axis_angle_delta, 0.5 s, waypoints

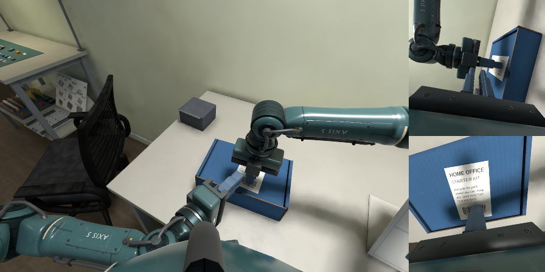R 400 -126 91, 0 -1 -100, -39 -92 0, 0. L 346 -72 168, 73 -67 -10, -8 6 -99, 12. Base. Head 0 44. Camera 111 0 534, 72 0 -70, 0 -100 0

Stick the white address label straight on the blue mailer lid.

right position: -2.0 -4.8 9.1; rotation: 0.08 0.99 0.08 0.1; gripper: 5.8
left position: 2.4 3.2 2.0; rotation: -0.14 -0.48 0.86 0.1; gripper: 6.0
base: 0.0 0.0 0.0
